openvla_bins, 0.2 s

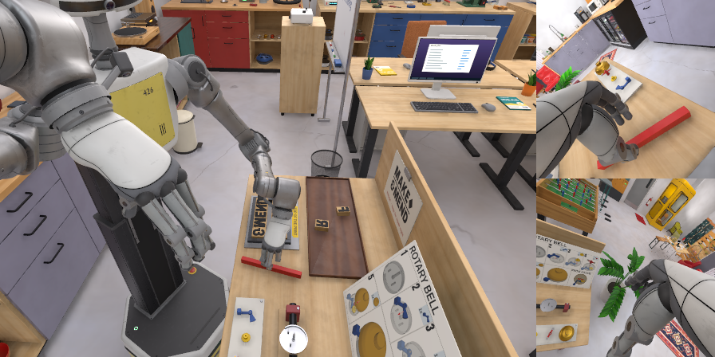R -129 58 396, 0 78 63, 84 34 -42, 104, tips 9 -10 133, 25 112 135, 7 113 135, -11 113 131. L 9 258 1039, -1 78 63, 31 -59 74, 41, tips 14 -22 134, 26 -79 136, 7 -79 135, -11 -44 71. Base. Camera 1776, 0 -78 -62

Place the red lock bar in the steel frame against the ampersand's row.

128 128 128 128 128 128 255 128 128 128 128 128 128 128 128 128 128 128 128 128 133 131 127 128 128 82 129 125 128 128 132 128 128 131 128 128 128 128 128 128 128
